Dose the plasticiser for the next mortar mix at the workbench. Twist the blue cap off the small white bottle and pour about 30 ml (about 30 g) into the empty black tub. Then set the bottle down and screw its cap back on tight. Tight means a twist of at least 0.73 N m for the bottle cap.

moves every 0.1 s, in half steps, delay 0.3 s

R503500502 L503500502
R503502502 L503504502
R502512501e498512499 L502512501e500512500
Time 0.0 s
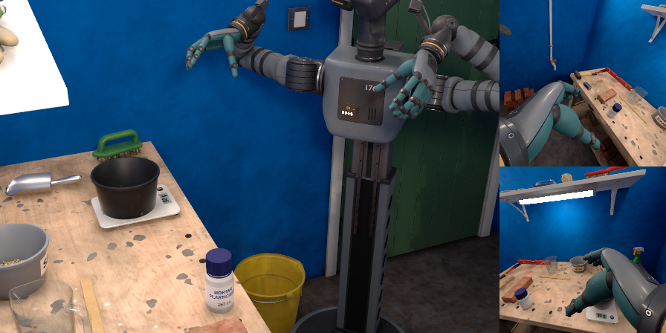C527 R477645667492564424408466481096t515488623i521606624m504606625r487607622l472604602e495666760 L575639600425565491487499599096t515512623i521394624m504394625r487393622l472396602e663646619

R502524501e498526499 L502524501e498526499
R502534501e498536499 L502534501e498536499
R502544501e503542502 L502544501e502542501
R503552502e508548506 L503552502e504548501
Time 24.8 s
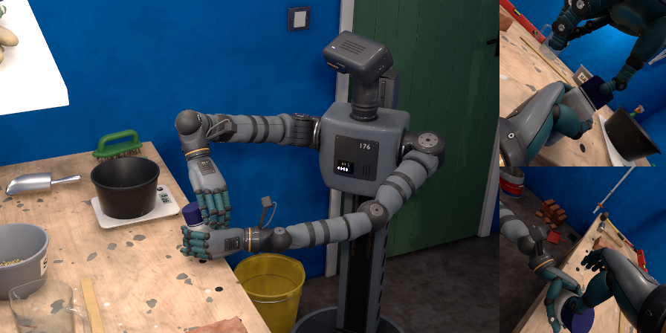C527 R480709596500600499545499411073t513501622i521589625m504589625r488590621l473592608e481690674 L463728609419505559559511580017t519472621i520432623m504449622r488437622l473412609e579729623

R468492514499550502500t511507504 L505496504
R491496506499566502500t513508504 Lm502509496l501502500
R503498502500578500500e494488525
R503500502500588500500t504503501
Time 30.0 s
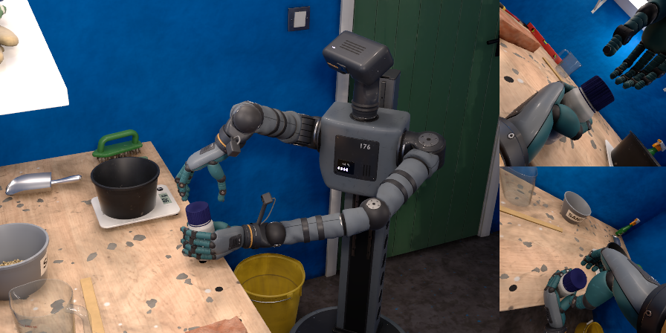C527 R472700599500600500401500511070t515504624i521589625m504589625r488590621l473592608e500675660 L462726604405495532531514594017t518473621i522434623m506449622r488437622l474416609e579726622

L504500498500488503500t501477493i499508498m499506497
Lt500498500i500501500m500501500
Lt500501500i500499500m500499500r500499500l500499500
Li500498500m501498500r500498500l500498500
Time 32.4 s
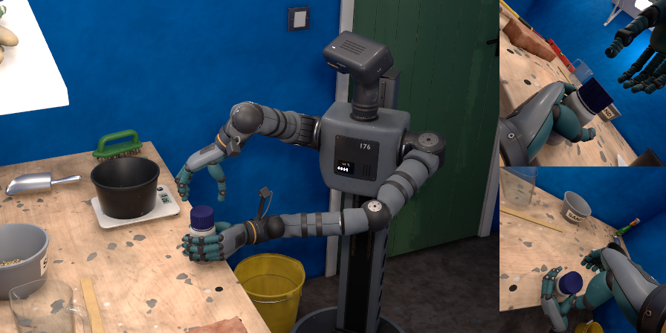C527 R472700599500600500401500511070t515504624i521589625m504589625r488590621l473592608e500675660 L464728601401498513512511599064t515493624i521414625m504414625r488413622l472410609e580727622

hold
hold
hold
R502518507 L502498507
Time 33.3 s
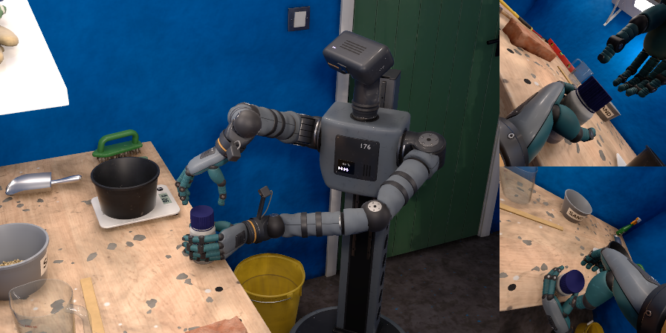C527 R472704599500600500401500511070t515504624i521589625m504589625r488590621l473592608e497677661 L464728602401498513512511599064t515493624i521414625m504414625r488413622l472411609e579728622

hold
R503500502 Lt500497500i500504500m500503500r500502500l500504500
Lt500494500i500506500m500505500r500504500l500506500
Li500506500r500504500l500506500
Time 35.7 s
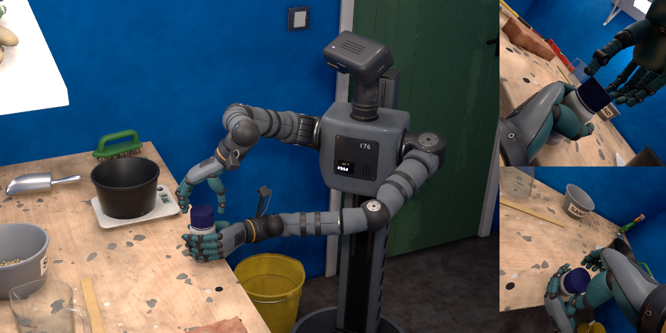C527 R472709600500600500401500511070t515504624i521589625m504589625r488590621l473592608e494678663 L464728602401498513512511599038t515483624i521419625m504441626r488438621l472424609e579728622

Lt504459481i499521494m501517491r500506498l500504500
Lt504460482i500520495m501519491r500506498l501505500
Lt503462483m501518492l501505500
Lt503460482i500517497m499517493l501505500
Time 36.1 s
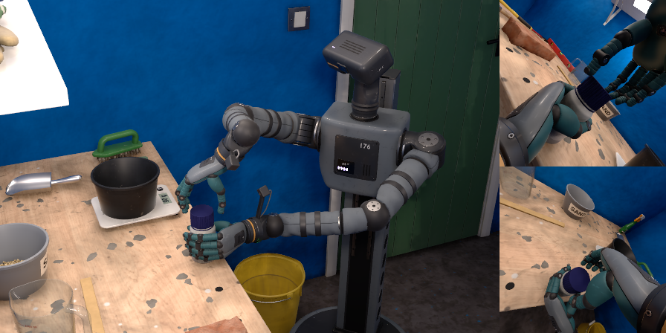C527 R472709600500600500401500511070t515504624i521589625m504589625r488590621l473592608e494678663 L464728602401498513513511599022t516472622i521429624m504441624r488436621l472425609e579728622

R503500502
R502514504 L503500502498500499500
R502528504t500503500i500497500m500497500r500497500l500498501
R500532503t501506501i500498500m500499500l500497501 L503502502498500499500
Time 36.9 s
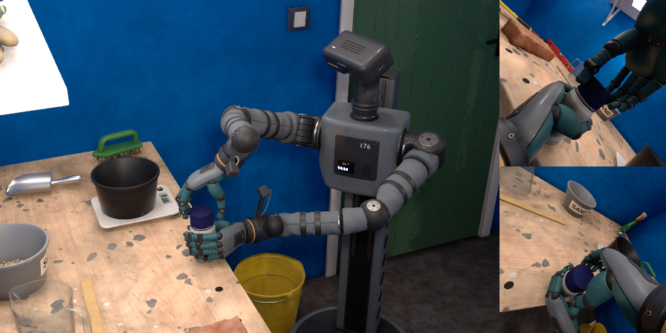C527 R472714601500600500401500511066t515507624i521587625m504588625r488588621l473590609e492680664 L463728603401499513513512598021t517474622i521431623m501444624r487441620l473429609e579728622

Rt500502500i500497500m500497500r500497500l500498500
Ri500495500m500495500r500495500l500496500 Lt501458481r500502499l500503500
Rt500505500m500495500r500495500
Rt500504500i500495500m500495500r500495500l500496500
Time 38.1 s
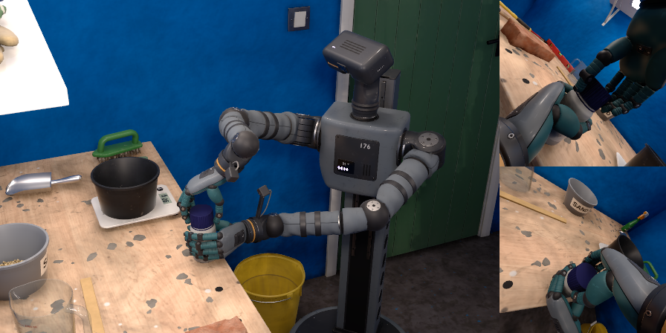C527 R471716601500600500401500511050t515515624i521581626m504580626r488576621l473578609e491681665 L463728603401499513513512598021t516474622i520431623m501445624r487441620l472430609e579728622

hold
hold
hold
R502498501500488500500 L503502502500502500500
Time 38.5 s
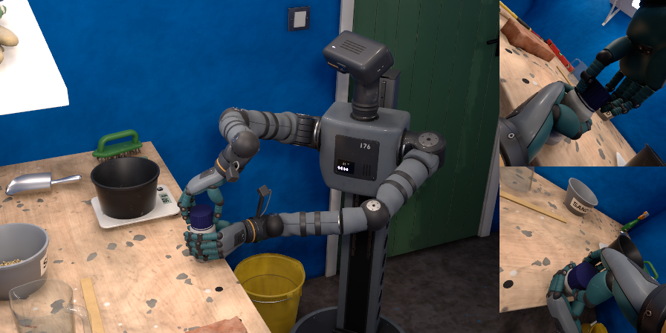C527 R472717601500600500401500511047t515518624i521581625m504580625r488575621l473577609e491681665 L463728603401499513513512598021t516474622i520431623m501445624r487441620l472430609e579727622

R504498501500472503500 L503502502500506500500
R504498501499458502500 L505502504500510500500
R504498501500448500500 L505502506500512500500
R504498501500434500500t496547480m502484495e467504548 L504502508498514499500
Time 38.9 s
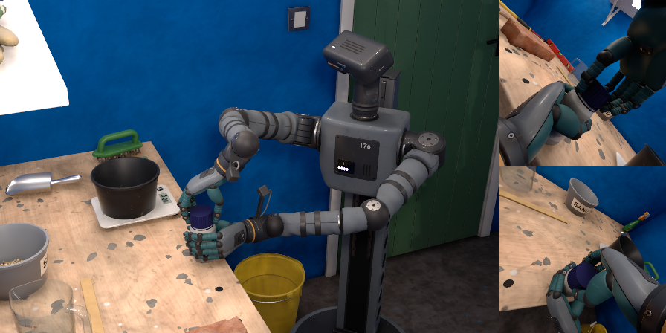C527 R472716601501600500400501508047t516518624i521581625m504580625r488572621l473575609e490682665 L463728602401499513513512598021t516474622i520431623m501445623r487441620l472430609e579727622

R506498499499424502500 L503502510498518499500t498459482l499504500
R508498499499418502500t485546480i502468492m503488496 L503500512500522500500
R510496497499420502500t478545481i503467492 L502502514500522500500
R511496498497446500500 L504502515498518499500l501504499
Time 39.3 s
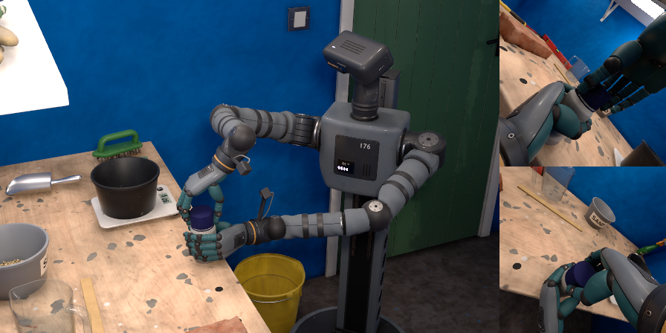C527 R471717601500600500402500478044t529519624i519581625m502576625r488572621l473575609e483682674 L464728602402499518518512598021t516473622i520431623m501445623r487441620l472430609e580727621

R512496497498474499500t474542481i504465491m504489496
L502502514
Rt488545480i501465491m503480494
R502500504500496500500t498545481i498468492r500493498
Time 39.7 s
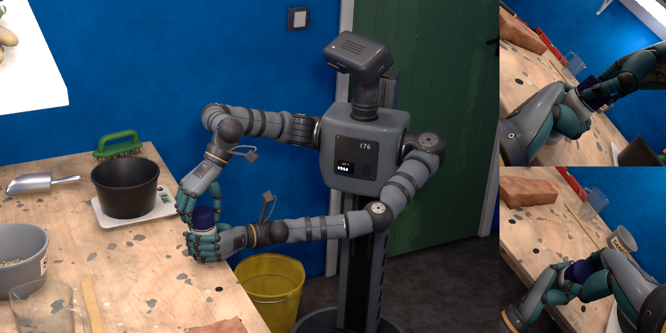C527 R471717602499600500426499432040t537524622i517583625m501575625r488572621l473575609e477686683 L464728602404499527527512596019t514473622i521431623m502447622r488442620l471431609e582728620

R501500506500492500500t503545482i497471493
R501500506502468501500t509545482i497473493 L506502505502508501500e500502500
R502500507503442500500t512546482 L508502503502514501500
R502498507503434500500t513547482m499479494 L508502503500514500500
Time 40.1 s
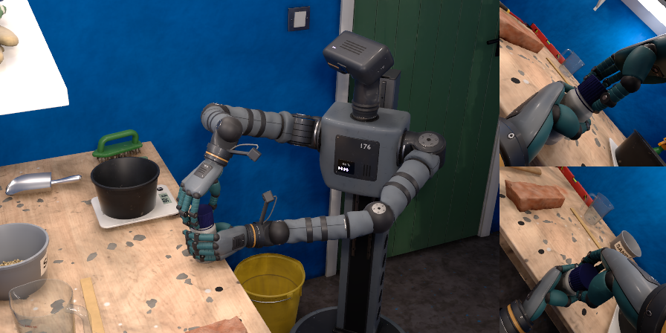C527 R472716601500600499430499428046t503519623i524578625m506582626r487575622l473575609e477686684 L464727604405499531530512594019t514473622i521431623m502447622r488442620l472432608e582728620

R502500507503436500500t514547481 L508502503500512500500m503513494l500503500e502510504
R504500505503438500500 L509502504500514500500e500494497
R504500505503430500500t512548480r501494499 L509502504500516500500e497470490
R504500505503416500500 L508504506500518500500
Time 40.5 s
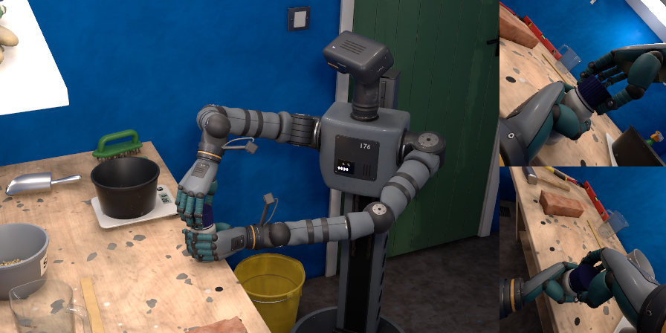C527 R472716601500600499459499409046t505518623i524578625m506581626r487573621l473575609e475689688 L464727605407499538537512592019t514473622i521432623m502447622r488442620l471432608e582729621

R504498505503410502500t511548480i497472493 L509504504498518499500
R504498505503414502500 L509504504500518497500
R505498506502432501500t510549479i497472493m500481495 L509502504500516497500
R508500506503466500500r500499500
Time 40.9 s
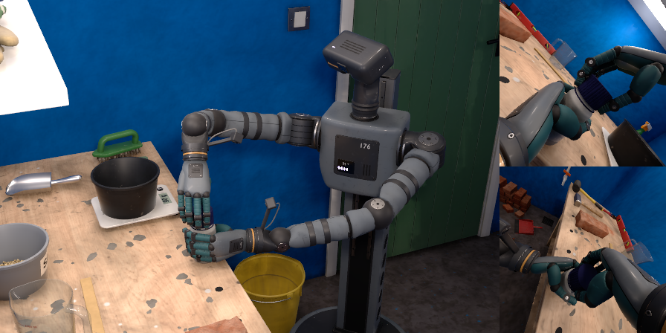C527 R472716602500600499512499401047t509518624i524579625m505580625r487571621l473575609e474692687 L464727605412498548547512587019t514473622i521432623m502447622r488442620l471432608e581724620

hold
hold
R506498505503500502500
Li499515497m503512495r500501500l500504500
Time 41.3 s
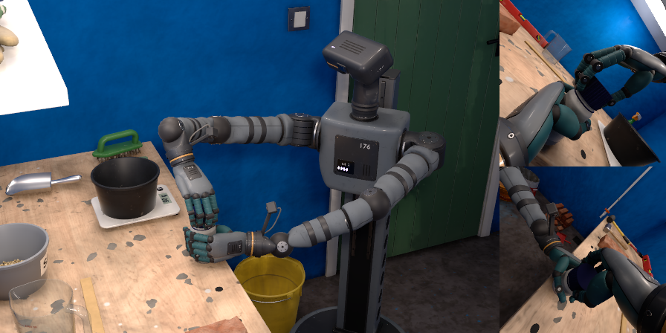C527 R471716602501600498556498417047t513517624i523579625m505579625r488570621l473575609e478692677 L464727606417498556555512582019t514474622i521432623m502447622r488442620l471432609e578718620

Rt509550479m500482495r500500501
hold
Rt506535490i498481497m500488498 Lm504513494r501500500e490486503
Rt501508499i500495500m501497500r500500499e506490492
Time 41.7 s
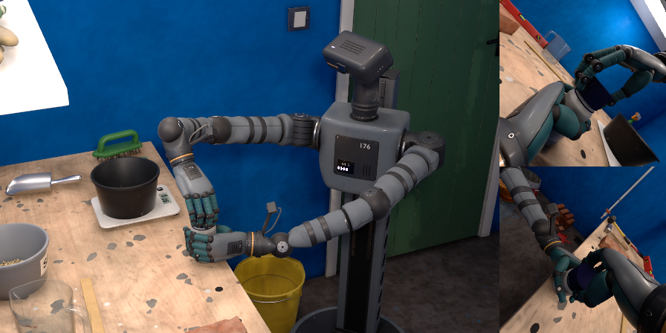C527 R471716602501600498557498418047t513517624i522579625m505579625r487570621l473575609e478692677 L465727606417497556555512582019t513474622i520432623m502447622r488442620l471431609e578718620

Rt500499500i500501500m501501500l500501500 Lm502511496
Rt500499500m501501500r500501499l500502500 Lm498506499r500503499
R503498502t500499500i500502500m500502500r500503500l500503500 L506502502500500497500
Rt500499500i500502500m500502500r500503500l500503500 L507502500502500497500i500514497m500511496
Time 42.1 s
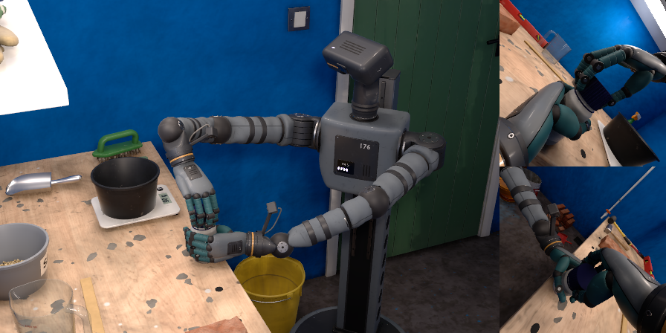C527 R472716602501600498557498418048t513516624i522580625m504580625r487570622l473575609e479692677 L465727606417497556556512582020t513474622i520433623m507446623r488441620l471431609e578716620

R504498501502508501500t501494499i500507500m500507500r500510500l500507500 Lm500512495r500501500
R504498501502536501500t502488499i499511500m500513500r500515501l500512500 L507502500502494497500
R503498502500564500500t502490500i499510500r500515501 L506502502501486498500
R503500502500582500500i499504500m500505500 L506502502500482500500
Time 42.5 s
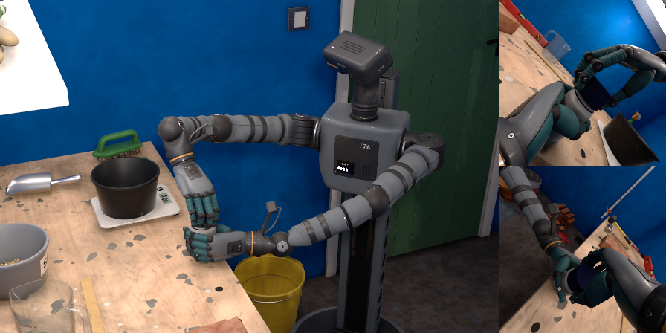C527 R472716602500600499557499418053t513514625i522582625m504582625r487573621l473578609e479691677 L465727606417498556556511582020t513474622i519432623m505445625r488442620l470431609e578716620

R506498499500590500500t500499501i500499500m500499500l500503499 L506502502498482499500e513534499
R507498498500592500500t500501500i500497500m500496500 L504502501500482497500t502459483m501512494r500501500l502505499
R506498499498592499500i500497500m500496500 L504500501501482498500
R504500498498596499500e514472481 L504500501500482500500
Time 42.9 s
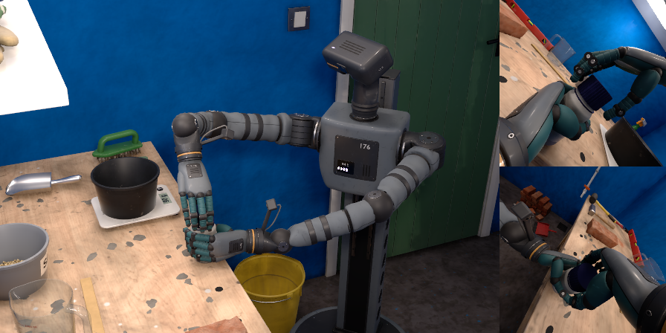C527 R472716602500600500517500402076t515503624i521593625m504594625r487589622l472589609e475692686 L464727605413497549549510587020t513474622i519432623m504445624r488442620l470431609e581720618

R502500497500600500500 L504500501500480500500m499510496l502503500
R501498498500602500500 L504500501500480500500
R501498498498602499500t500502500i500499500m500498500r500499500l500497501 L503500500500480500500e490506510
R503498500498592499500t500505500i500495500m500495500r500495500l500495501 L503502500500482500500
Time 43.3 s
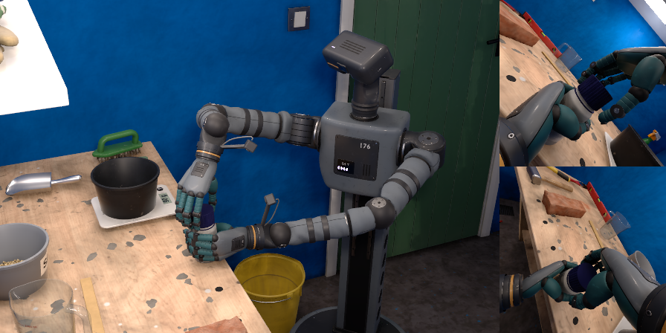C527 R472716601500600500448500414071t515504624i521589625m504590626r487590622l472591608e476687687 L464727604407498537536510593020t513474622i520432623m506446624r487441621l471432608e582724619

R503500500500578500500 L503502500500484500500e491514513
R502500501502548501500t501511500i500495500m500498499l500498500 L503502500501490498500
R503500502500518500500t500501500i500499500m500499500r500499500 L504502501501496498500t503460483m501511495r500501499l502503500
hold
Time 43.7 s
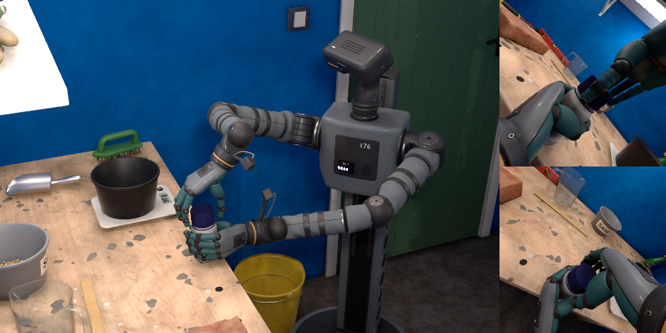C527 R472716601500600499406500465069t515505624i521589625m504589626r487589622l472590609e484682674 L464727604403498524524510597020t513474622i519432623m504445624r487441621l471432608e581723620

Rt499500500i500498500m500499500r500499500l500498500
Rt500505500i500495500m500495500r500495500l500495500 Lt503460484m500510496r500504499
Rt500505500l500495500
Rt500505500i500495500m500495500r500495500l500495500
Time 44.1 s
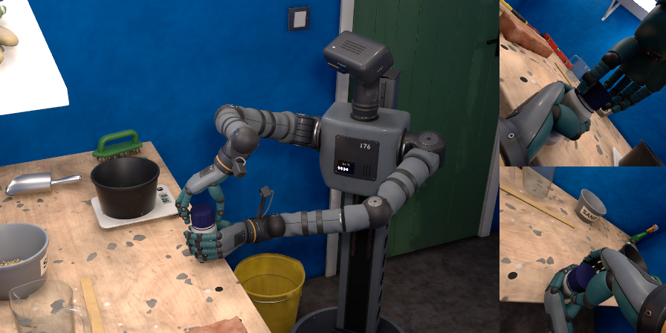C527 R472716601500600499400500494059t515511624i521584625m504585625r487585622l472587609e487681669 L464727603402499518518510598020t513473622i520432623m505446624r487442620l471431609e580724620

Rt500499500i499500500m500495500r500495500l500495500 Lr501500500
Rt500503500i500498500m500499500r500495500
Rt502524496i500488499m500494499
Rt504543487i500477495m500490497 Lm501511496r500503499
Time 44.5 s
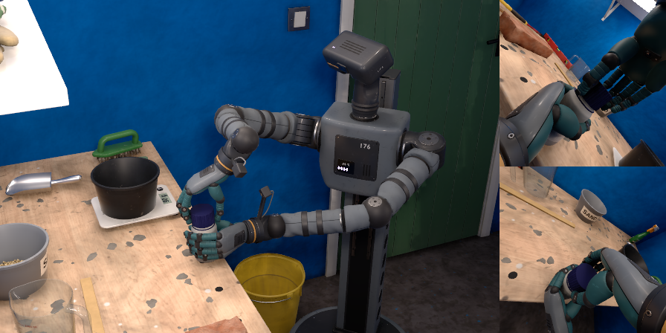C527 R472716601500600499400500494052t515513624i521580626m504581625r487580622l472581609e487681669 L464727603402499518518510598020t514474622i519432623m504446624r487443620l471432609e580724620

R502498501502498501500t505550480i499472493m500486496
R502498501502486501500t505548481m500485496 L503502502500502500500
R502498501500470500500t505549480i498469492m501482496r500497500l500497500e485498524 L505502504500506500500
R500498503498448499500m501482495 L505500504502512501500r500501499l502503500
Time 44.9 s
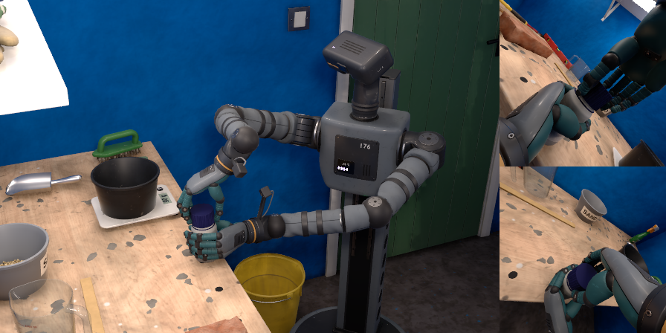C527 R472716601500600499400500494048t515516624i522579626m504580625r487575622l472577609e487681669 L464727603402499518518510598020t514474622i519432623m504445624r488442620l471432609e580724620

R500498503500428500500 L505500504502516501500
R503498502499416502500 L505500504502516501500
R503498502499410502500 L506500505500518500500t503460484i500514497r500504498
R504498505500408500500e473524547 L505498506499520502500
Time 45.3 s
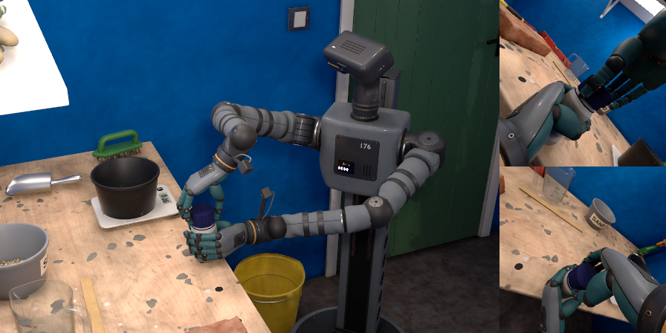C527 R472716601501600500404500471047t516518624i521579626m503580625r487573622l472575609e484681674 L464727603403499523522510597020t514474622i520432623m505445625r487443620l471432609e581724620

R504498505500410500500 L506498505500518503500e501516506
R505498504499412502500 L508500503502516501500e500498500
R505498504499416502500 L508500503500516500500e495484496
R502498504500418500500 L506502505501516498500
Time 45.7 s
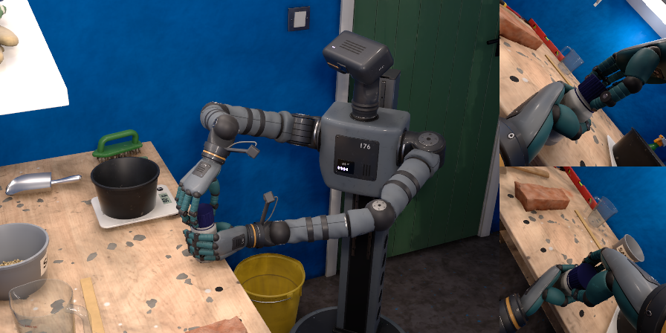C527 R472716601500600500442500419047t516518624i521580626m503580625r487572622l472574609e476686686 L464727604407498535535511593020t514474622i520432623m505445625r487444618l472432609e582727620

R502496504503414500500 L506502505501516498500
R504496505503414500500t503548479 L509502504498518499500
R504496505500422500500 L510500503498518499500
R505496504502444501500 L508500503501512498500m500512494r501502500l503503499
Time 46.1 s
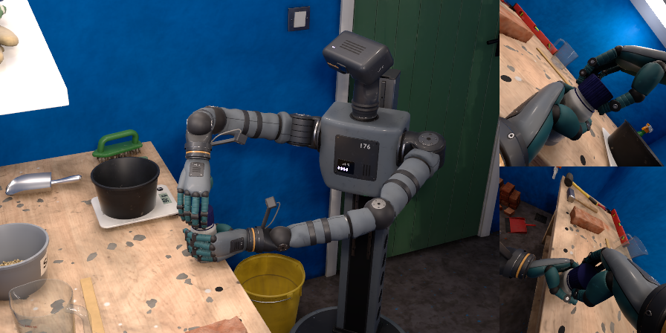C527 R472715601500600499502499400047t516518624i521580626m503580625r487572622l472574609e474691688 L464727605411497546546510588020t515474622i520432623m505445625r487444618l472432609e581724619

R505492504502474501500 L508500503501506498500
R506490505
hold
Lm500510496r500502499l502502500
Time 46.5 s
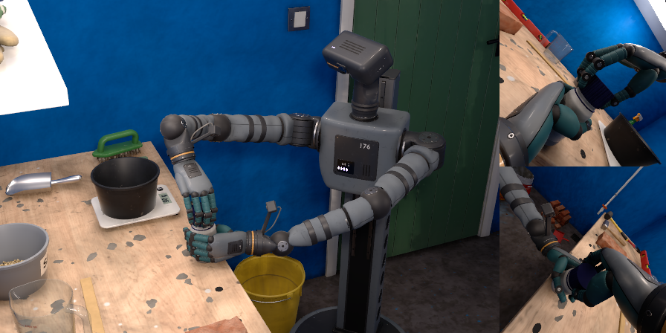C527 R471715602500600499554499416047t515518624i521580626m503580625r487572622l472574609e479691677 L465727606417498555555510583020t515474622i520432623m505445624r487444618l472432609e579717619

hold
hold
R504480501
R503462502
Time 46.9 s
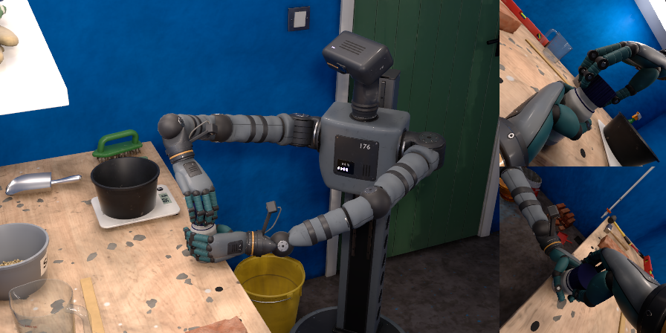C527 R471714602500600499557499418047t514518624i521580626m503580625r487573622l472574609e479690676 L465727606417498556556510582020t515474622i520432623m505446624r488443619l473432608e579717619

R502446504500502500500
R496442505500508500500 Lt501469490i500510499m499508497l501501500
R487456508500518500500 Lt500489498i500503500m500503499r500501500l500501500
R476478509502526501500 Lt500501500i500499500m500499500r500499500l500499500
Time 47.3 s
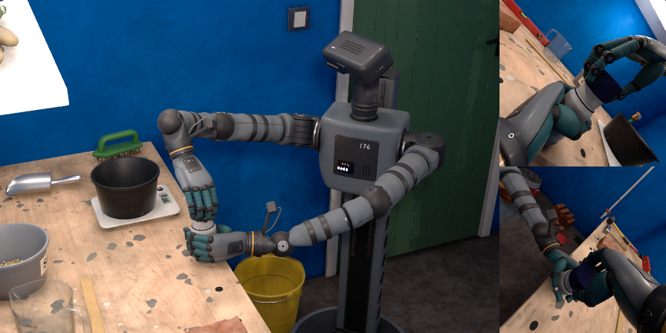C527 R471710602500600499557500418047t514518624i521580626m503580625r487573622l472574609e481688674 L465727606417498556556510582020t515474622i520432623m506445624r488443619l473432608e579716619

R470494510502530501500
R470502510499532502500 Lt500500499i500499500m500499500r500498500l500498500e500510503
R470510510499532502500 Lt499500500i500499500m500498500r500497500l500497500
R470520510500530500500e481510526 Lt499504501i500494501m501492500r500491501l500494500
